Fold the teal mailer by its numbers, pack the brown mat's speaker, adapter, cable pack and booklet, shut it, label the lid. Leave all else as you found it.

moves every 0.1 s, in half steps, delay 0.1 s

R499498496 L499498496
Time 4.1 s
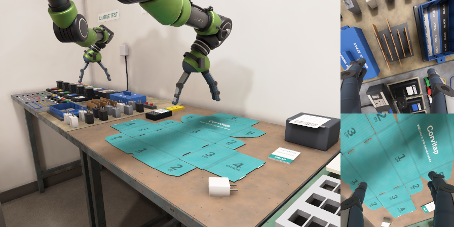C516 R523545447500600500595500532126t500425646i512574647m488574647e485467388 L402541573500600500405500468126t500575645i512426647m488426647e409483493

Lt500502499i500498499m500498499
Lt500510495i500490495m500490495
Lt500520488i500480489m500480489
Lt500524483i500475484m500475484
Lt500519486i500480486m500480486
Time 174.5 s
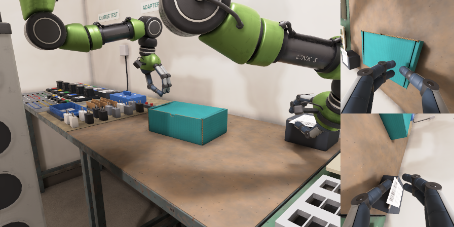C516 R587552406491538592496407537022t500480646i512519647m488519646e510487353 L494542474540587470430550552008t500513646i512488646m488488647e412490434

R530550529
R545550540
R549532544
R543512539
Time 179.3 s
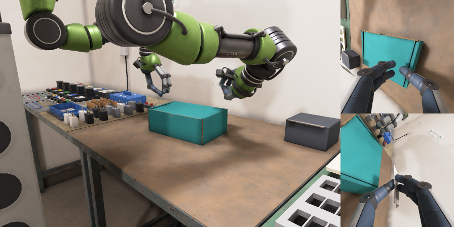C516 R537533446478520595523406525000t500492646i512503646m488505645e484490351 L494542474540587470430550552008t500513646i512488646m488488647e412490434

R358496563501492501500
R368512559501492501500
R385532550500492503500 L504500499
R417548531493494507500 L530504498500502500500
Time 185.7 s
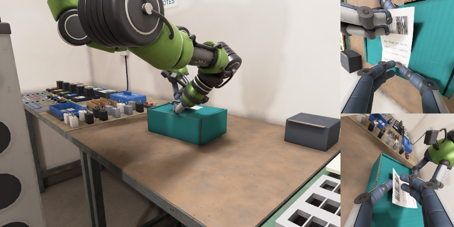C516 R507549449464542583548432555012t500485646i512514647m488514647e482490348 L518551472538587467435550557008t500513645i512488646m488488647e431488443

R526474427501476476500 L508480449
R558466423501466465500 L512480412
R578462422501460459500t500496500i500504500m500503500 L518488392
R591462429502458458500t500488500i500512500m500512500 L514506411t500499500
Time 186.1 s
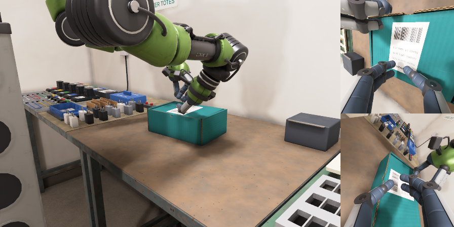C516 R513545438459547578528426561013t500484646i512514647m488515647e480490346 L520549462538587467435550557018t500523648i512488646m488488647e430488440

R599462434501458456500t500480500i500520500m500520500 L509522445t500492498
R602462440501458456500t500475500i500526500m500526500 L502524477t500491497
R605462443501458456500t500476500i500525500m500525500 L497518494t500492497
R605462446501458456500 L486510509t500496498
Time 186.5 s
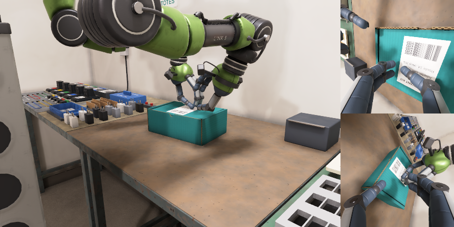C516 R530538427454558567493422562069t500456646i512542647m488542647e483490350 L521552456538587467435550557007t500512645i512488646m488488647e429489439

R606464444501458456500 L472504520
R606464444501458456500t500497499 L462502530
R599464446501460459500 L455500535t500502501
R571474460499470469500 L454500536t500502502
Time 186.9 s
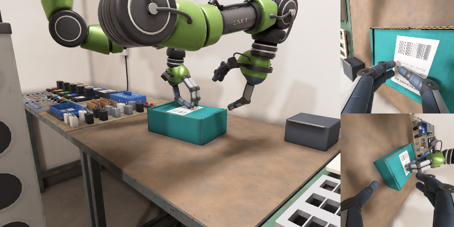C516 R545534419454567559466426558079t500451646i512547647m488548647e490490354 L517552459538587467435550557005t500510644i512488646m488488647e426489439

R542484477 L455498532t500503502
L472486503
L489474468t500504502
L507476423t500503501
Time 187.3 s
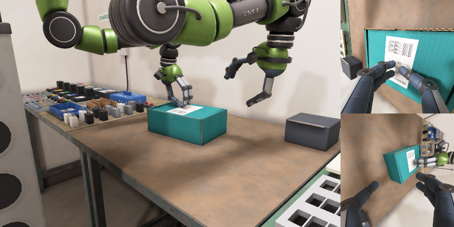C516 R550532416455571555456429555080t500451645i512548647m488548647e492490355 L512551461538587467435550557008t500513646i512488646m488488647e422490438

L516486399t500501500
L514508413t500500499
L507524446
L501524476
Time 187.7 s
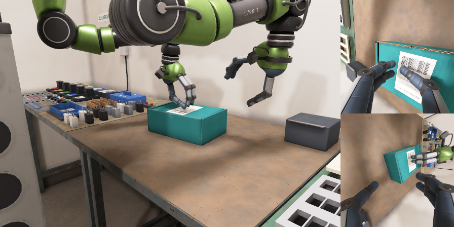C516 R550532416455571555456429555080t500451645i512548647m488548647e492490355 L514551448537587467435550557008t500513645i512488646m488488647e421490436

L497516494
L485506510
L471504522
L461502532t500502501
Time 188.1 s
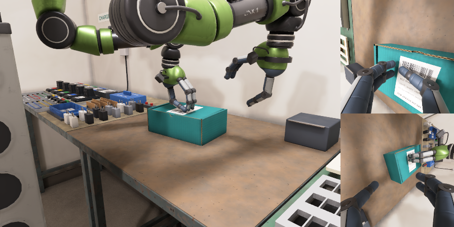C516 R550532416455571555456429555080t500451645i512548647m488548647e492490355 L513552449538587467435550557006t500511644i512488646m488488647e420490436

L457500536t500503502
L455500538
L454500536t500504502
R497498500 L465502528
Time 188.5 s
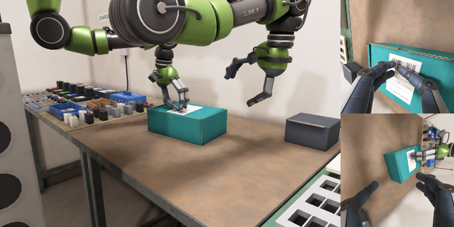C516 R550532416455571555456429555080t500451645i512548647m488548647e492490355 L506552455538586467435550557006t500511645i512488646m488488647e416490435

Lt500505502
Lt500506502
hold
Lt500507502
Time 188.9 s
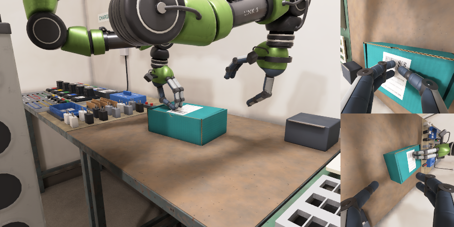C516 R550532416455571555456429555080t500451645i512548647m488548647e492490355 L505552456538586467435550557005t500510645i512488646m488488647e414490435

hold
L496498501t500508503
L496486501
L493470504t500513502i500496500m500496500
L479446516496504496500t500522501i500488500m500488500
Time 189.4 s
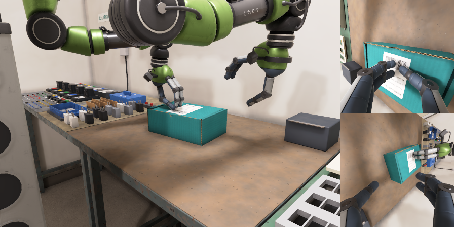C516 R550532416455571555456429555080t500451645i512548647m488548647e492490355 L504551456538587467435550557012t500517647i512488646m488487647e414490435

L461426532491508492500t500523499i500480500m500480500
L435428554488510489500t500521498i500474500m500474500
L414440572487512488500t500519499i500473500m500473500
L400456584486512486500
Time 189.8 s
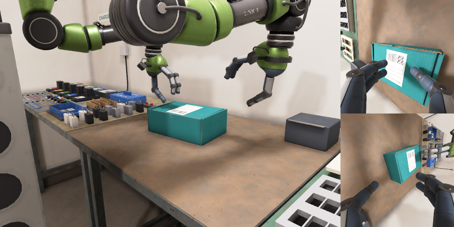C516 R550532416455571555456429555080t500451645i512548647m488548647e492490355 L497541463540583461440556557062t500542646i512463647m488463647e410490433

L394464590487512485500
L393470591488512486500
L390472591488514486500
L390474591487514488500
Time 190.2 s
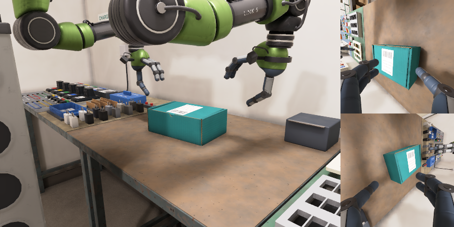C516 R550532416455571555456429555080t500451645i512548647m488548647e492490355 L481535477543576452448565556080t500549646i512452647m488452647e408490430

L394474587487512488500
L422482564491510492500
L454488536
hold
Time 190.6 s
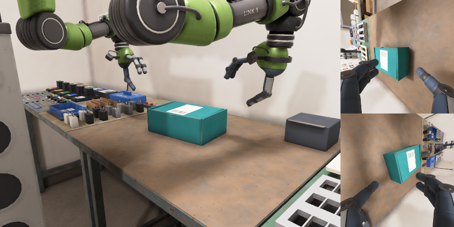C516 R550532417455571555456429555080t500451645i512548647m488548647e492490355 L468532488545571445455571555080t500549646i512452647m488452647e411490433

hold
L497498500500500500500
hold
L499500499
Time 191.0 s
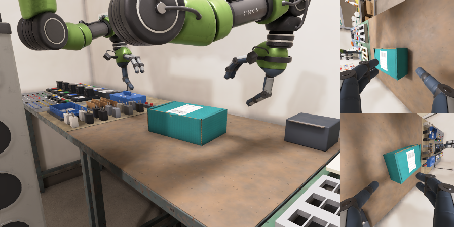C516 R550532416455571555456429555080t500451645i512548647m488548647e492490355 L467532489545571445456571555080t500549646i512452647m488452647e411490433

L506500494
L543502478503496503500
L587502456506494506500
L622504437509492508500
L640504427510490510500
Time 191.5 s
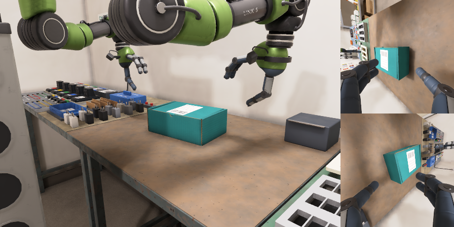C516 R550532417455571555456429555080t500451645i512548647m488548647e492490355 L474532485544572447453569555080t500549646i512452647m488452647e411490433

L646506424510488510500
L649506424511488508500
L646508424510488507500
L647508425510490507500
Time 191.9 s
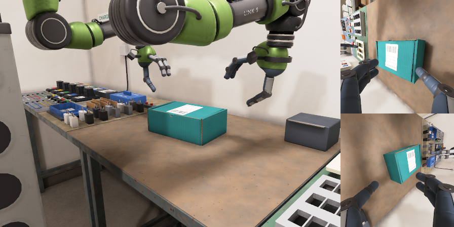C516 R550532416455571555456429555080t500451645i512548647m488548647e492490355 L497533474543578454446563556080t500549646i512452647m488452647e416490437

L646510424509490508500
L646514424510488510500
L636534425510488510500
L619552431510490507500
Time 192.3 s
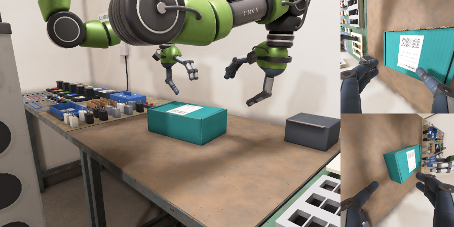C516 R550532416455571555456429555080t500451645i512548647m488548647e492490355 L519536463541582460440557556080t500549646i512452647m488452647e430488441

L581560450507492504500
L543554472
L515536490
L499520499500500500500
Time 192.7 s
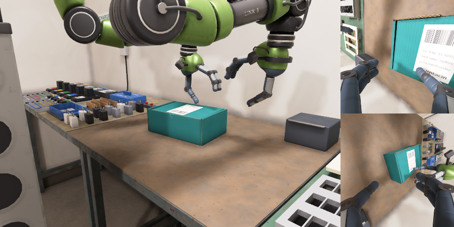C516 R551532416455571555456429555080t500451645i512548647m488548647e492490355 L532544456540585465436553556080t500549646i512452647m488452647e438486441

L485508510
L472502523
L464500532
L457500536
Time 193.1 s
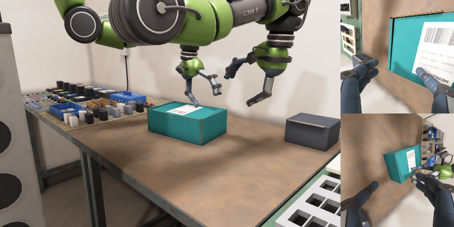C516 R550532416455571555456429555080t500451645i512548647m488548647e492490355 L530546457540585465436553556080t500549646i512452647m488452647e436487442

L455498538t500500499
L457496536
L468484527
L482472516
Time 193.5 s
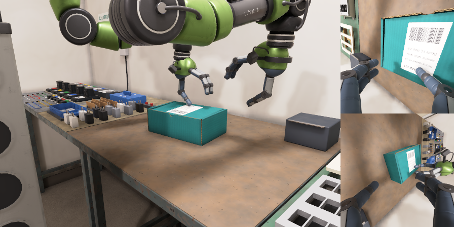C516 R550532416455571555456429555080t500451645i512548647m488548647e492490355 L524546463540585465436553556079t500549645i512452647m488452647e432488442

L492474506
hold
hold
hold
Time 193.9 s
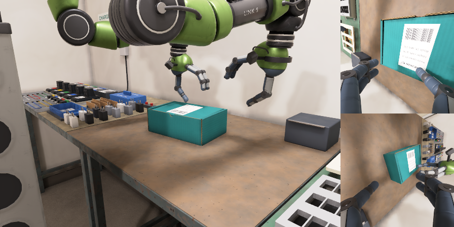C516 R550532416455571555456429555080t500451645i512548647m488548647e492490355 L523543464540585465436553556080t500549645i512452647m488452647e431488442

hold
L462472519496504496500
L427450538493508493500
L388446556490510490500
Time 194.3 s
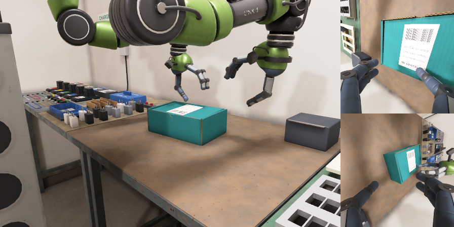C516 R550532416455571555456429555080t500451645i512548647m488548647e492490355 L521541466540584464437554556080t500549645i512452647m488452647e429489442

L367456560488512489500
L353472561488512489500
L348480562488512489500
L347486561488512489500
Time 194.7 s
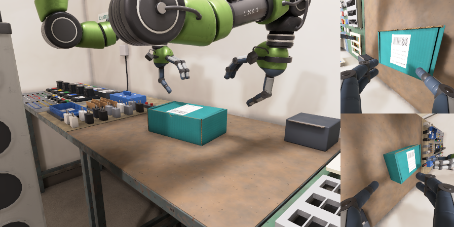C516 R550532416455571555456429555080t500451645i512548647m488548647e492490355 L501534475543579456444561556080t500549645i512452647m488452647e417490438

L347488561488512489500
L347490558490514487500
L354492556490512487500
L392496540491510492500
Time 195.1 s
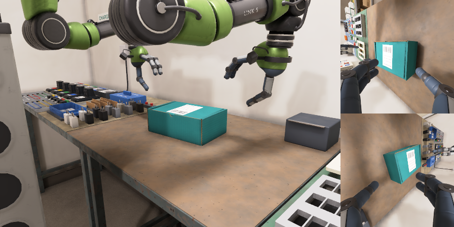C516 R550532416455571555456429555080t500451645i512548647m488548647e492490355 L478532485544573448452568555080t500549645i512452647m488452647e411490433

L435496524496506496500
hold
hold
hold
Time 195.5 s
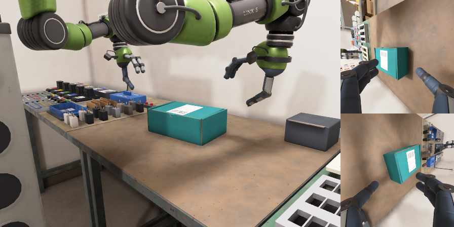C516 R550532417455571555456429555080t500451645i512548647m488548647e492490355 L467532489545570445456571555080t500549645i512452647m488452647e411490433

L499500499
hold
hold
hold
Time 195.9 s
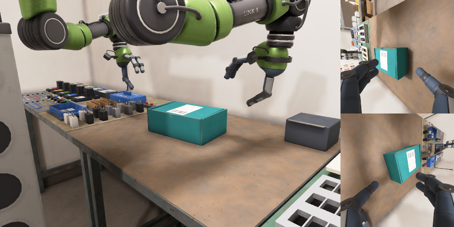C516 R550532416455571555456429555080t500451645i512548647m488548647e492490355 L467532489545571445456571555080t500549645i512452647m488452647e411490433

hold
hold
hold
hold
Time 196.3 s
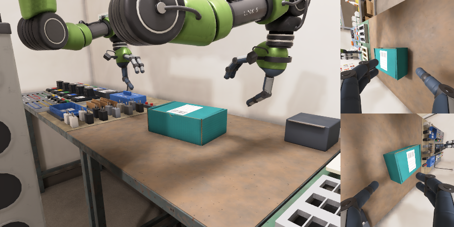C516 R550532416455571555456429555080t500451645i512548647m488548647e492490355 L467532489545571445456571555080t500549645i512452647m488452647e411490433

hold
hold
hold
hold
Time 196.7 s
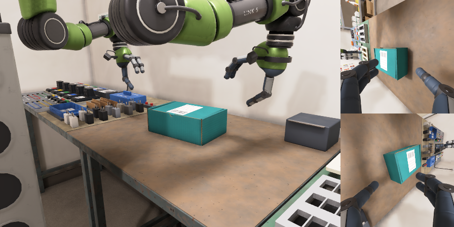C516 R550532416455571555456429555080t500451645i512548647m488548647e492490355 L467532489544571445456571555080t500549645i512452647m488452647e411490433

done
